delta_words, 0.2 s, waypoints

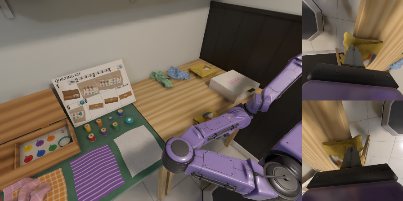R 436 680 565, -32 92 24, 45 37 -81, 4. L 335 679 500, -11 92 38, -54 -38 75, 4. Base. Camera 717, -1 67 74, 100 2 0

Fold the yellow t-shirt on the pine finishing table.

R right 0 tipaway 0 close 1 L right 0 tipaway 0 close 1 B500500500
